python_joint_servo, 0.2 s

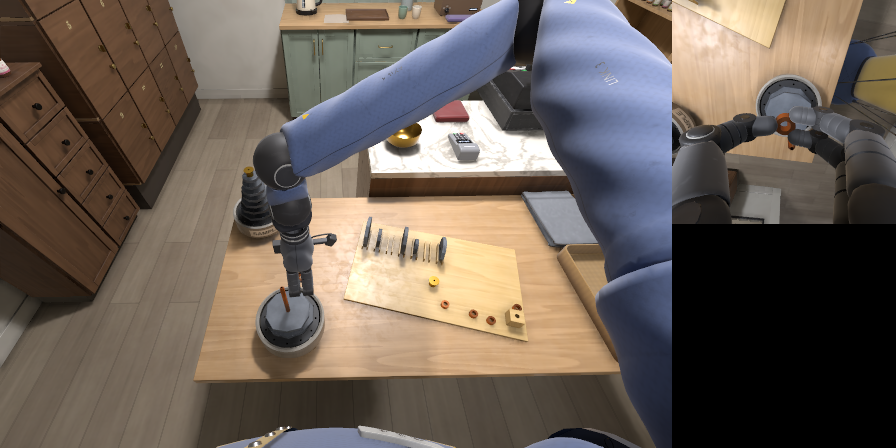R joints 98 9 -114 121 -67 -5 14, 522 82 1056, 1 0 -100, -99 -10 -1, 12, tips 0 -19 158, 15 15 160, -15 16 160. Torso joints 916. Base. Head 0 50. Camera 135 -3 1727, 64 0 -77, 0 -100 0
arm.servo_j([1.715, 0.160, -1.983, 2.117, -1.170, -0.087, 0.240])
arm.gripper.move(0.012)
arm.move_thumb(0.000, -0.019, 0.158)
arm.move_index(0.015, 0.015, 0.160)
arm.move_middle(-0.015, 0.016, 0.160)
torso.move(0.916)
base.move(0.000, 0.000, 0.000)
head.move(0.001, 0.872)

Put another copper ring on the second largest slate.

arm.servo_j([1.745, 0.079, -1.948, 2.099, -1.172, -0.031, 0.169])
arm.gripper.move(0.000)
arm.move_thumb(0.000, -0.016, 0.157)
arm.move_index(0.015, 0.011, 0.158)
arm.move_middle(-0.015, 0.011, 0.157)
torso.move(0.917)
